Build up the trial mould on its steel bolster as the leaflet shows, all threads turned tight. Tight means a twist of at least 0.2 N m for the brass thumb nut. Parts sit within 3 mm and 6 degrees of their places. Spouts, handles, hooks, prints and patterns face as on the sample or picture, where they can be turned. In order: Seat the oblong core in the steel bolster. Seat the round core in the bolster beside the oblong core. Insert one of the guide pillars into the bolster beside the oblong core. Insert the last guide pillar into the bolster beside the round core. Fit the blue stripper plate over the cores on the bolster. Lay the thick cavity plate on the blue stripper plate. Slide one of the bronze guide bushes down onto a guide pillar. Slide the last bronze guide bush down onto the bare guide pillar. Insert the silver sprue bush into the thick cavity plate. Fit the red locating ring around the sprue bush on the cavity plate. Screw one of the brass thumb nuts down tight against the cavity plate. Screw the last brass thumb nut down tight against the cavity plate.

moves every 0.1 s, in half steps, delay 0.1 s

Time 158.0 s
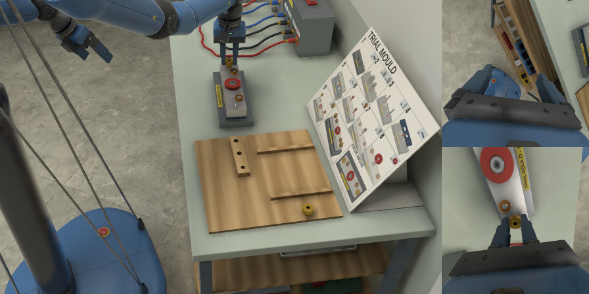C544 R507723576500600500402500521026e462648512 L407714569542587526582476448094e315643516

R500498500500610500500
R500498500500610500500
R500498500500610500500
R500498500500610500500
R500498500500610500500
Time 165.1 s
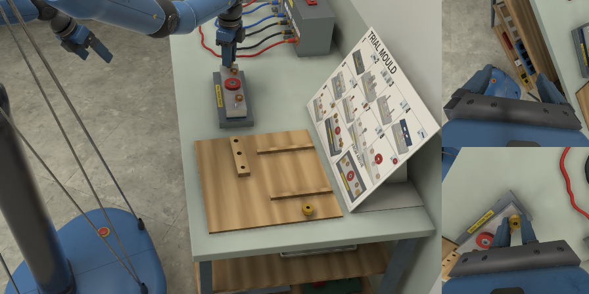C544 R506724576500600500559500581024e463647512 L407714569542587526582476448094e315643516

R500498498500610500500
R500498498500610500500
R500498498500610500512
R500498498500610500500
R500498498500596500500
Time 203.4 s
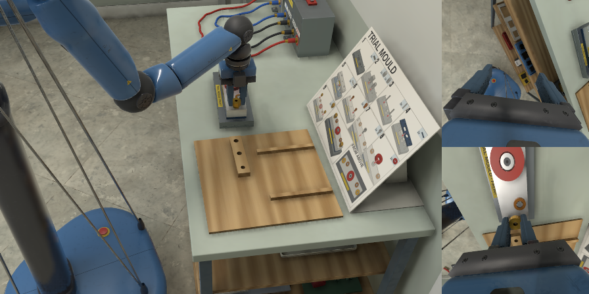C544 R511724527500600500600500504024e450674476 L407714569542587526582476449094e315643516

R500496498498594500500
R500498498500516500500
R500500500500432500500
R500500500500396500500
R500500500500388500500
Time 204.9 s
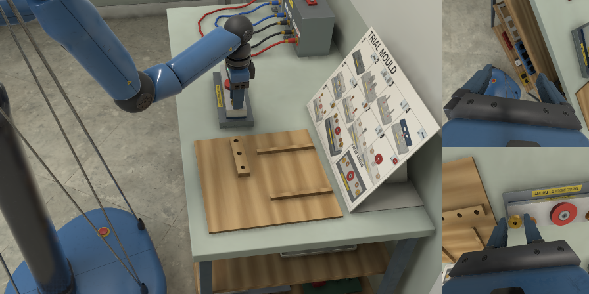C544 R511724527500600500475500597036e450674476 L407714569542587526582476448094e315643516

R500500500500388500500
R500500500500388500500
R500500500500388500500
R500500500500388500500
R500500500500386500500
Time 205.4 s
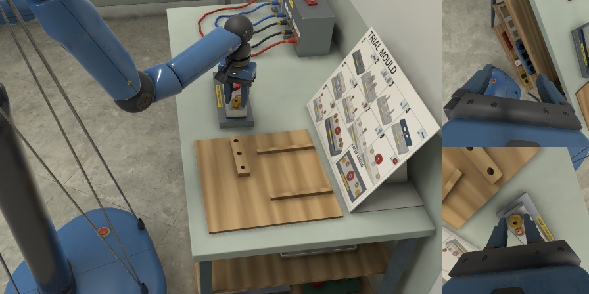C544 R511724527500600500401500514036e450674476 L407714569542587526582476448094e315643516

R500500500500386500500
R500500500500388500500
R500498500500388500464
R500498500500388500500
R500500500500396500500
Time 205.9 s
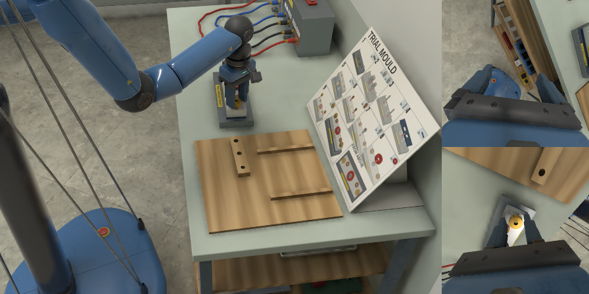C544 R511724527500600500432500427036e450674476 L407714569542587526582476448094e315643516

R500500500500434500500
hold
hold
hold
hold
hold
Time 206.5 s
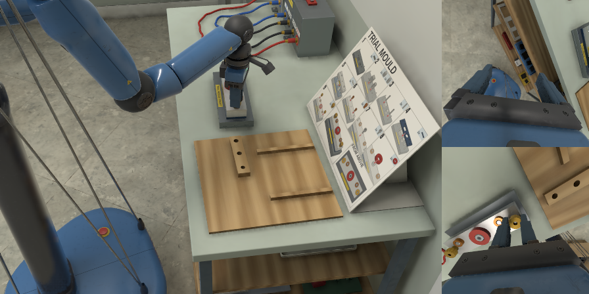C544 R511724527500600500476500403024e450674476 L407714569542587526582476448094e315643516

R500500500500542500500
R500500500500584500500
R500500500500598500500
R502500500500600500500
R502500500500600500500
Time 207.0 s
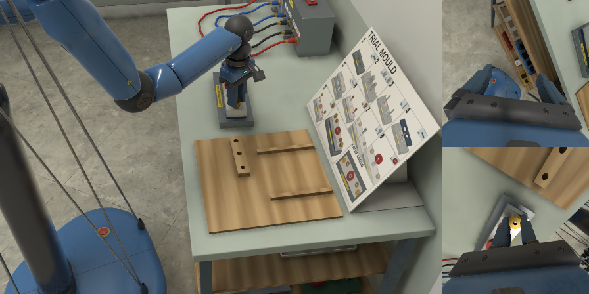C544 R511724527499600500426499433024e450674476 L407714569542587526582476448094e315643516

R502500500500600498500
R502500502500600500500
R502500502500600500500
R502500500500598500500
R502500500500598500500
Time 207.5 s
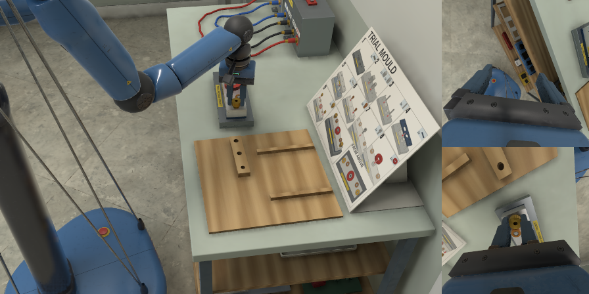C544 R511724527500600500405500530024e450674476 L407714569542587526582476448094e315643516

R502500500500600500500
R502500500500600500500
R502500500500600500500
R502500500500600500500
R502500500500600500500
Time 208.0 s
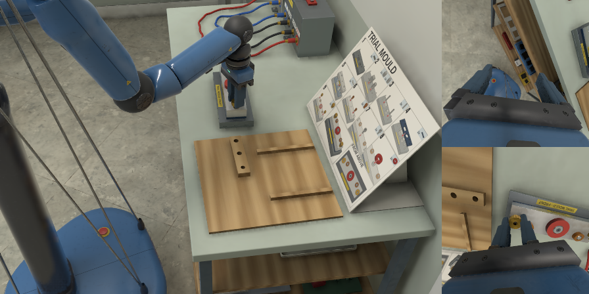C544 R511724527500600500469500595024e450674476 L407714569542587526582476448094e315643516

R502500500500598500500
R502500500500584500500
R502498500500570500500
R502498500500564500500
R502498500500560500500
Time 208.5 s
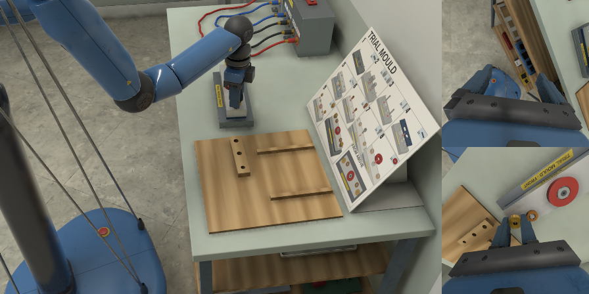C544 R511724527500600500537500593024e450674476 L407714569542587526582476448094e315643516

R500500500500478500500
hold
R498500502500482500500
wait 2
R498500500500498500512
hold
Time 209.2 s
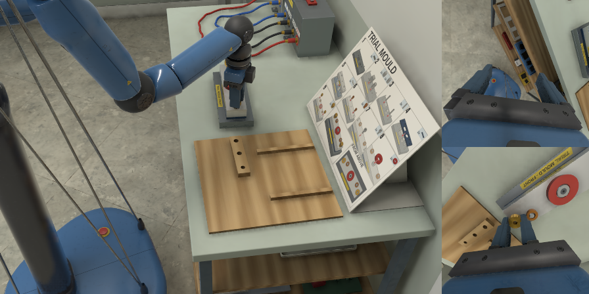C544 R511724526500600500533500594024e450674476 L407714569542587526582476448094e315643516

hold
hold
hold
hold
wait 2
R500486500
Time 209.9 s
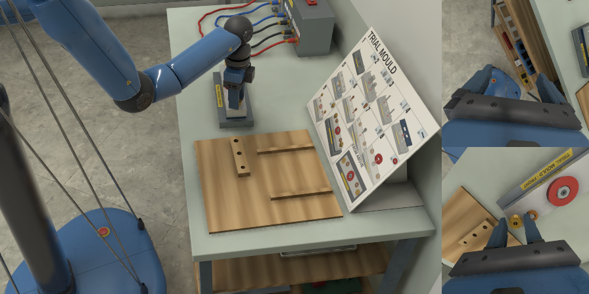C544 R511724527500600500533500595036e450674476 L407714569542587526582476448094e315643516

R502472496
R509466475502506496500
R518466448505514494524
R528472415504522496500
R534480393502528498500
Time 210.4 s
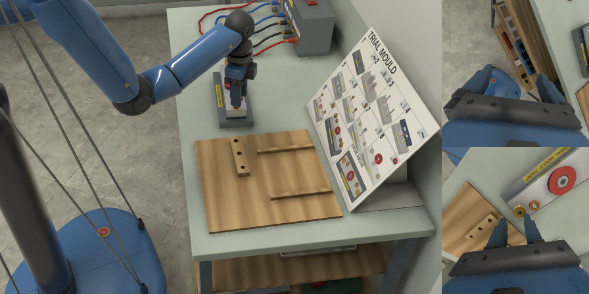C544 R514716519503600503539497592036e449676471 L407714569542587526582476448094e315643516

R530492397498528502500
R526500414496522504500
R516508443495514506500
R507512471498508504500
R501508488498504502500
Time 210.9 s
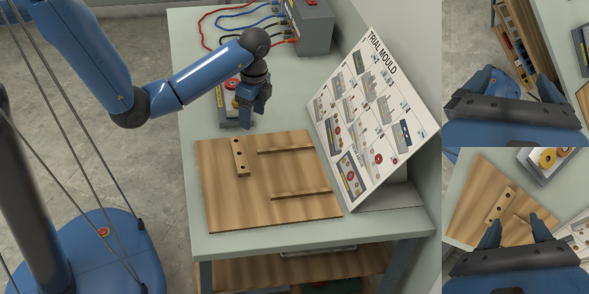C544 R520715497501600501556499583060e449677465 L407714569542587526582476448094e315643516

hold
hold
hold
hold
hold
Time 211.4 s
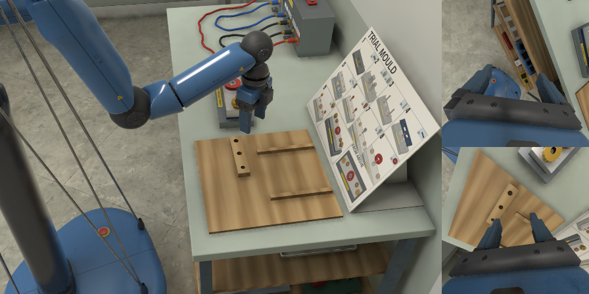C544 R520716495500600500558500582060e449677465 L407714569542587526582476448094e315643516

hold
hold
hold
hold
hold
